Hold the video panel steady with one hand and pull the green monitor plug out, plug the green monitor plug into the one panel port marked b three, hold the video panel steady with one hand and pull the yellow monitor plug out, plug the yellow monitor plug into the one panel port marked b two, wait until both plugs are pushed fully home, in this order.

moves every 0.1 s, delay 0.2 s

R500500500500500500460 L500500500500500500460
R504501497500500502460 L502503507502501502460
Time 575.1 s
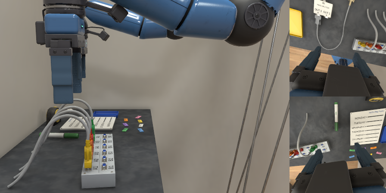C510 R447528495500600500491500600094e525483495 L468522375500600500491500600094e544488383

R509504492500500504460 L504509518504501506460
R515507486499499507500 L507516530507502510500
R521510480499499509460 L509521540509503513460
R524512476499499511466 L511523545510503515460
R523514474498499512500 L511524546511503516460
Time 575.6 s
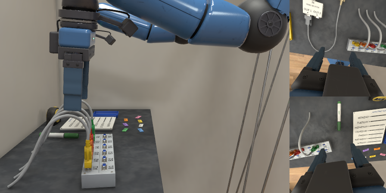C510 R452531489490600499490500600057e537489493 L470528387487599510495490599059e555492386

R521515473498499512500 L509525545512503516460
R519516472498499512500 L508525545512503516470
R517517470498499512500 L508526545511504516500
R516517470499499512500 L508526545511504516500
R513516471499499511500 L507527543511503515500
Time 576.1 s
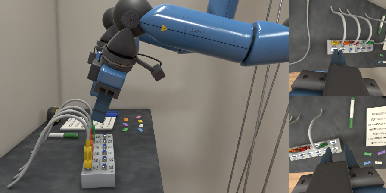C510 R464540473468595496489500599038e560495493 L476542412460587530507470595000e579496388

R511515472498499511500 L505528541511503515500
R508513477498499509500 L502527532509503512500
R505510483499499506500 L498524520505501507500
R502507490499500504500 L496516510
R500503496
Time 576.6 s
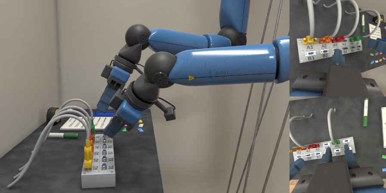C510 R469547460452587494487500599038e571496495 L478556431445570545519458589000e586496387

R500500499500500500500 L500501500500501500500
hold
hold
R500500500 L499501500
R496504500 L493508500
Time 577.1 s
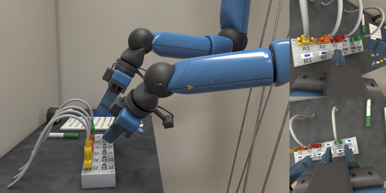C510 R469548459451587494487500599038e571496495 L477558431444569546520458588000e585496387

R493508500 L487514500500499500500
R490512500 L489517500
R489514499 L495518500
R490515499 L499516499
R491515499 L502513499
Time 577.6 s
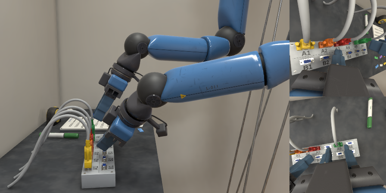C510 R465553458451587494487500599038e568496493 L473566431444569545519458588000e579496389

R492514499 L503513499
R491513499 L503517499
R491511499 L504518499
R493509499
R495506499
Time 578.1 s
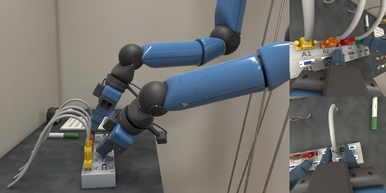C510 R462560458450587494487500599038e563495491 L473567431442567546520457588000e578496389

R497503500
hold
R497501500
R497501500500500500462
hold
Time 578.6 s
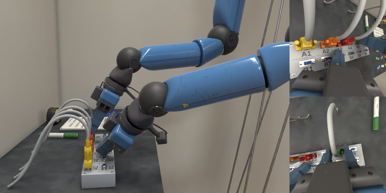C510 R461561458450587494487500599038e562495491 L473567431442567547520457588000e578496389

hold
hold
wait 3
R498499500
R498496500
R498492499
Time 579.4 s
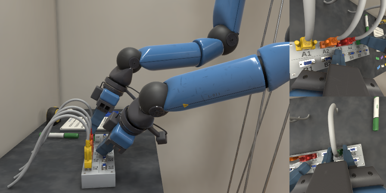C510 R461561458450586494487500599030e562495491 L473567431442567547520457588000e578496389

R498488499
R498483499
R498482499
R499490500
R497494500
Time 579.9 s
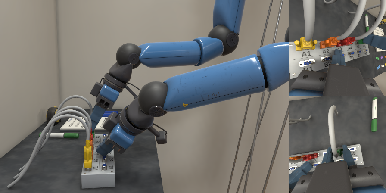C510 R461556458450586494487500599030e563495491 L473567431442567547520457588000e578496389

R497497500
hold
hold
hold
hold
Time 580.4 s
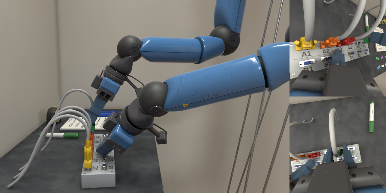C510 R461553458450586494487500599030e563495492 L473567431442567547520457588000e578496389

R497502500
R496502500
R495503500
R495503499
hold
